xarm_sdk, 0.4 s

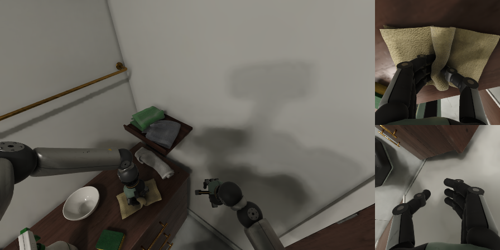R 443 -165 90, 45 8 -89, 90 -6 44, 28, tips 0 -24 145, 23 22 147, 0 22 147, -23 22 147. L 496 184 22, 0 3 -100, 34 -94 -3, 10, tips 0 15 144, 23 -11 145, 0 -13 146, -23 -12 146. Base. Head -8 42. Camera 136 -12 807, 74 -10 -67, -14 -99 0
right.set_servo_cartesian([442.8, -165.0, 89.5, 153.7, -5.5, 88.7])
right.set_gripper_position(188)
right.move_thumb(0.0, -23.7, 144.9)
right.move_index(23.0, 21.7, 146.6)
right.move_middle(0.0, 21.9, 146.7)
right.move_ring(-23.0, 21.7, 146.7)
left.set_servo_cartesian([495.9, 184.2, 22.0, -178.5, -0.3, 20.0])
left.set_gripper_position(67)
left.move_thumb(0.0, 15.2, 144.1)
left.move_index(23.0, -11.4, 145.5)
left.move_middle(0.0, -12.5, 146.1)
left.move_ring(-23.0, -11.9, 145.9)
base.move(0.0, 0.0, 0.0)
head.move(-8.0, 41.9)

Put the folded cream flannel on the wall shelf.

right.set_servo_cartesian([443.1, -164.8, 89.5, 153.7, -5.5, 88.7])
right.move_thumb(0.0, -24.0, 145.0)
right.move_index(23.0, 21.7, 146.7)
right.move_middle(0.0, 22.4, 146.5)
right.move_ring(-23.0, 21.1, 146.8)
left.set_servo_cartesian([495.1, 185.4, 24.2, -178.4, -0.2, 20.1])
left.set_gripper_position(0)
left.move_thumb(0.0, 6.0, 140.7)
left.move_index(23.0, -8.2, 144.5)
left.move_middle(0.0, -6.7, 144.5)
left.move_ring(-23.0, -8.0, 144.7)
